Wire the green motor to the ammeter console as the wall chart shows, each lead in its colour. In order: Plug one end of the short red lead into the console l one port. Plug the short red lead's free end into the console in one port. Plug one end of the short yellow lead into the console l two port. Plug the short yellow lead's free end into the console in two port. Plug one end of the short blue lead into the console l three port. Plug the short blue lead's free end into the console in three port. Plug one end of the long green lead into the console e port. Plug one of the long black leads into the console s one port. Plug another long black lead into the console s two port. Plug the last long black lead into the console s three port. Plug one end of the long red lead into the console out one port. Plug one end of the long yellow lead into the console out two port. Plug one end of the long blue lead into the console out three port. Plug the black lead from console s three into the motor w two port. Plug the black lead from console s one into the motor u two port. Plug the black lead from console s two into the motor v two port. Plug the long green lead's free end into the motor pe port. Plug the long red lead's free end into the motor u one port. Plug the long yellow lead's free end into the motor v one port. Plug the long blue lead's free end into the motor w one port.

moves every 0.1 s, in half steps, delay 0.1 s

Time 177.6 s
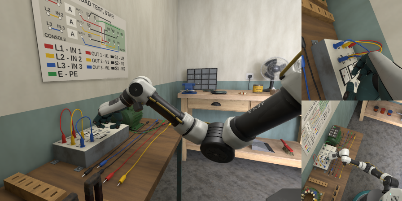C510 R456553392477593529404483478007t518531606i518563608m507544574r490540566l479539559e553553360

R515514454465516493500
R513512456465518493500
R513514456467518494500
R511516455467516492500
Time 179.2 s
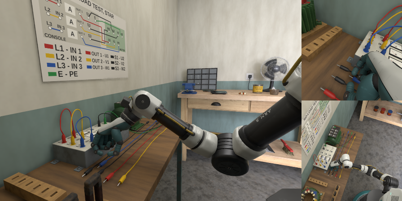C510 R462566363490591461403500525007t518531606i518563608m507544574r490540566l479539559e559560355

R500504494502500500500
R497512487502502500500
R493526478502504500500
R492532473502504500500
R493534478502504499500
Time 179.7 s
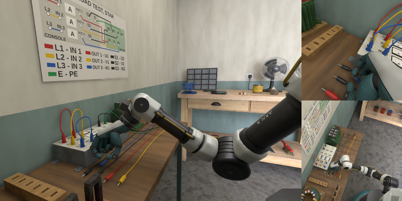C510 R461569361489592462404499527007t518531606i518563608m507544574r490540566l479539559e558562351

R494530484
R498526491500502500500
R501522496
R502516499
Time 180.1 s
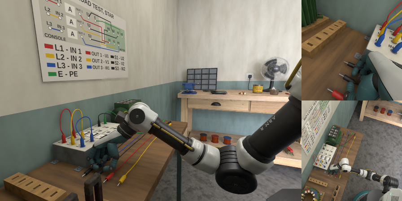C510 R460576358489592462404500528007t518531606i518563608m507544574r490540566l479539559e557565344

R500514498t500504500i501495500
R500516498
Ri501495500
Rt500503500i501495500
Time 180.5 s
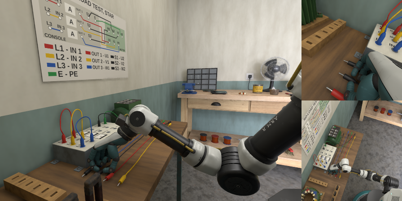C510 R459577358487592464404498528003t518533606i518560608m507544574r490540566l479539559e557566344

Ri500495500
Rt500499500i500498499
Rt500502498i500496497m500500498r500500498l500500499
Rm500500497r500500497l500500497
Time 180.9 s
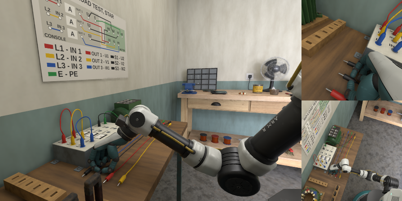C510 R459577359487592464404497529001t518534606i519556608m507544574r490540566l479539559e558566344

R505510495t500505498i501495498m500500497
R505504495t500506498i501494498m500500497r500501498l501501498
R507492498497500497500t500506497i501494497r500501498
R508476500500498498500t501507496i502493496
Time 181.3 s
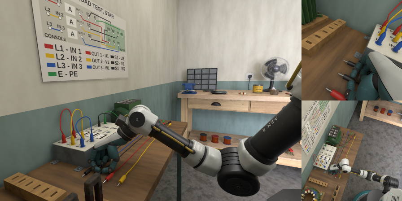C510 R459577358487592464404498528001t518534606i519556608m507544571r490540563l479539556e558566344

R512460509508494500500t501508496i502492496m500500499l500500499
R518452521518490502500t501509496i501491495m500500498r500500498
R523456531526486502500t501509496m500500497r500501497l500500498
R526458537533484502500t501510495i501490494m500500497l500501498
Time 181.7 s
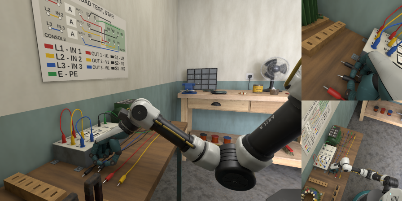C510 R461572361489594469403497525001t517534606i519556609m507544569r490541562l479540555e558564347

R522460543534482502500m500500497r500501497l501501498
R518462546534482504500m500500497l500501498
R513464548534482504500
R508466549536482503500m500501498r500501498l500501498
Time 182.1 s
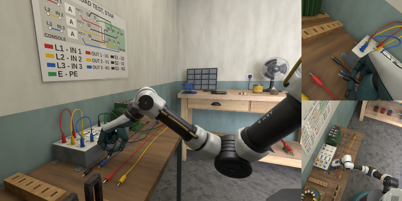C510 R466564371489599491401490511001t517534606i518556609m507544565r490542558l479541553e561560355

R502466550536482503500
R497468553536482503500
R492470556536482505500
R488472559536482505500t502511494i502489493
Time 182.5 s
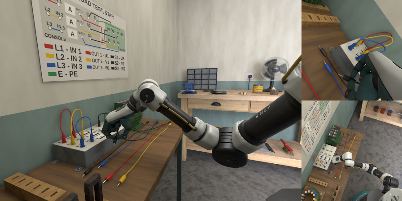C510 R466558383487598514401487495001t517534606i518556609m507545563r490543556l478542551e561556360

R481472559536482505500
R477474560536482503500t502513493i503487492
R472474563536482503500t502515492i503486491
R467476566536482503500t502517490i503484489
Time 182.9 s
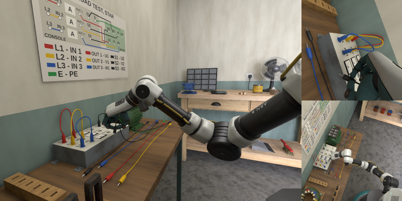C510 R462553396481591536403488479001t518534606i518556609m507545563r490543556l478542551e558552363

R462478569536482505500t502518489i504483488
R458480570536482505500t502519489
R454482571536482505500i503482487
R450482568534484504500t503520488
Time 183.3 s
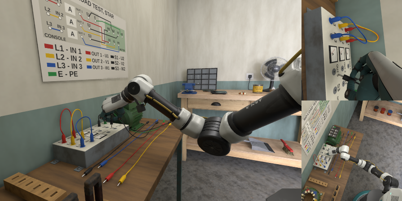C510 R454549412473579555407493465001t518534607i519556609m507545563r490543556l478542551e551548364

R457484557528486503500t503521487i504481487
R469488542522490503500
R482492522514494501500
Rt503519488i504482487
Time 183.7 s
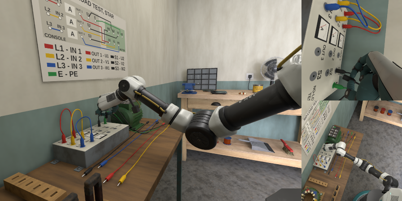C510 R445546425466567566411499455001t518535607i519556609m507545563r490543556l478542551e542543364

Rt502515491i503486490m500500499r500501499l500500499
Rt501511494i502490494
hold
R500498498
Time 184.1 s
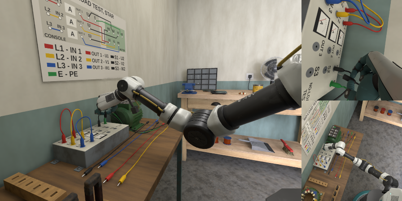C510 R444546426465565567411500454001t518534607i519556609m507545562r490544556l478542550e541542363

R500504500l500500501
R498510501499500498500
R498518501497500497500
R496522501497500497500
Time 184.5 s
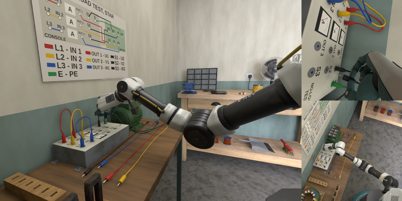C510 R444547426466566567411501454001t518535607i520556609m507545562r490544556l478542551e540542363

R498524501497500495500
R498518501
R500512500499500498500
R500510498
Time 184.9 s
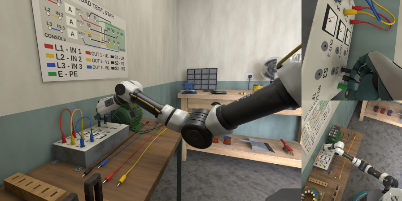C510 R443553427467568566411502454001t517535607i520556609m507545562r490544556l478542551e539542362

R503506497
R503506497
R503504495t503512494i501488492m500500501
R506502493t503511494
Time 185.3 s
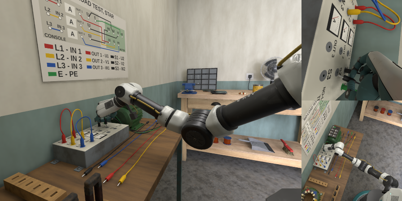C510 R443554427468568565411502454001t517535607i520556609m507545562r490544556l478542551e539542362

R506500491t503513493i501487491
R506496491t502510495i499490493
R506496491
R506494491503500503500
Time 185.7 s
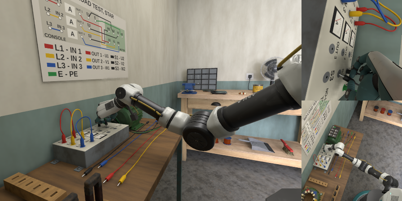C510 R444555426468569565411502454001t517535607i520555609m507545563r490544556l478542551e540543362

R507496489518500511500
R508498485534500519500t502512494i500489493
R508498483544498523500t503514492i501487492
R510500486544498521500t503515491i500485490
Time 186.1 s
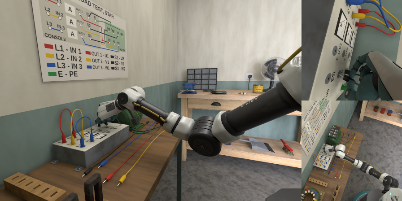C510 R444554425463558573411502454000t518535607i522555609m507545563r490544556l478542551e545549360

R506496491529500515500t501513493i500488493l501500500
R502498492513500507500t502515491i503487491
Rt502517490i503485490
Rt502518488i503484488
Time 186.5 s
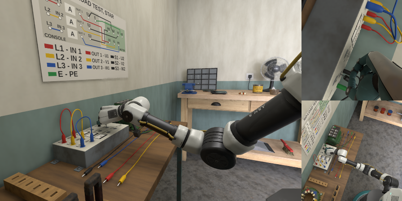C510 R445554423458538582411502454000t518540605i520550606m507545563r490544556l478542551e551556356

Rt503518488
Rt503519488
Rt502516490i503486490m500501498r499501499l500500499
Rt502511494i502491494m500501497r499501498l500501498
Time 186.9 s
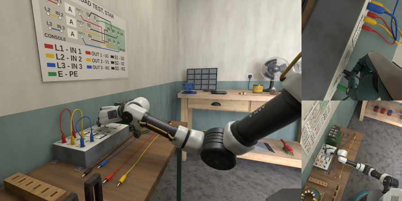C510 R445554423458538582411502454000t518540606i520550607m507545563r490544556l478542551e551556356

Rt501507495i501494495
R500494498495498497500t501503496i501498497m500499501r500499500l500499501
R500494500489498495500t500494500i499508500m500497507r500499502l501499503
R498492501480496491500t499487501i498515502m499498511r500498508l502496509
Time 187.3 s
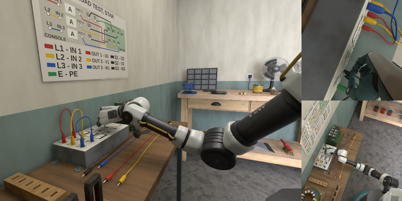C510 R445554423458539582412502453000t518540605i521550606m507546561r489544554l478543549e551555356

R498492501473494485500t499486502i498516502m500499507r500497508l501498506
R495488503469492484500t500491501i498510501m500500506r500498505
R495488503467492484500m500500505r500500502l500500502
R496490501467492484500r500500502
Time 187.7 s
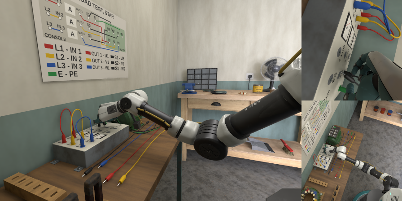C510 R444554424459556572413501450013t517527606i518566608m507543570r490541562l478540557e547549361

R497488503467492482500t500501500
R497490503467492482500i500499500r500500502l500500502
R495490503467492484500r500500502
R496492501472494487500l501500501
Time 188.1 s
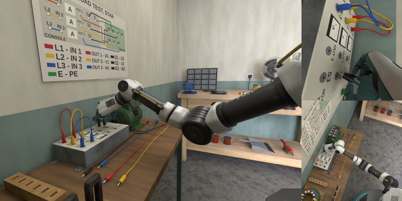C510 R443554424464578552417499445013t517527606i517567608m506543575r490541565l478539559e536535366

R498492500480496491500t500501500i500499500
R500494498489496493500
R502494499495498497500
hold
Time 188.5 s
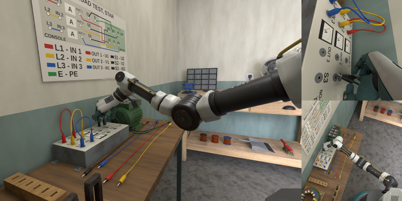C510 R442554424468585541418497442011t517528606i518566608m506543575r490541566l479539559e532528367

hold
R498502500
R496508501
R494510500
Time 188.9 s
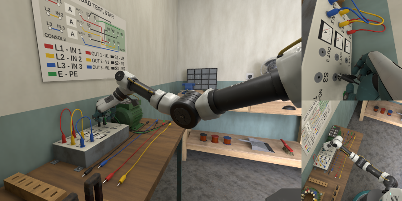C510 R442554425468586540419497442011t517528606i518566608m506543575r490541566l479539559e531527367

R496510501
hold
R502498499
hold
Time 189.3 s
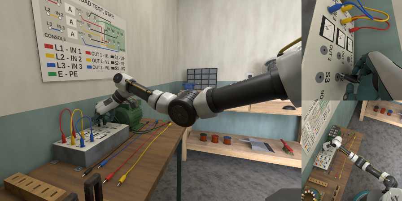C510 R441557425468586540419497442011t517528606i518566608m506543575r490541566l479539559e529526366

Rt500504500i500495500
hold
Rt500504500i501495500
Ri501495500
